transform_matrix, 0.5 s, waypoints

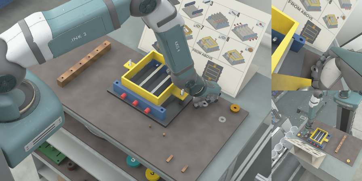R 602 -239 9, 0 0 -100, 91 -42 0, 8, tips 18 30 107, 18 62 108, 6 44 65. Base. Camera -243 -623 1079, 52 42 -74, 63 -78 0
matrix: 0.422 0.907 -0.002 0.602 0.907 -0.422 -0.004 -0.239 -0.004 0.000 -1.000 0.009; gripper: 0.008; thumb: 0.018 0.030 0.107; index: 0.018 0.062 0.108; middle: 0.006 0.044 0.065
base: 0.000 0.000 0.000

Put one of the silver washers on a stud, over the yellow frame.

matrix: 0.418 0.909 0.001 0.598 0.908 -0.418 -0.007 -0.236 -0.006 0.004 -1.000 0.041; gripper: 0.000; thumb: 0.018 0.033 0.105; index: 0.019 0.058 0.107
